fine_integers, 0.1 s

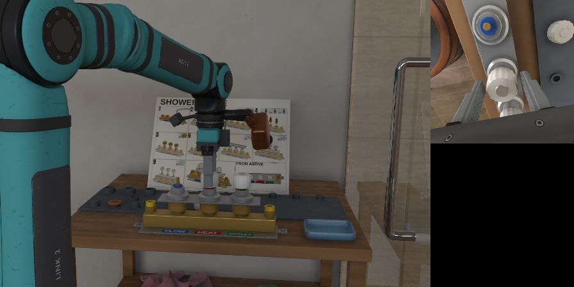R 528 -292 124, 0 0 -100, 97 -23 0, 53. Camera -603 -155 421, 97 -13 -19, -13 -99 1
52822,-29169,12435,-24646,-19459,10,5345

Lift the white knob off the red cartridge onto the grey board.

52767,-29126,12497,-24650,-19461,7,2738
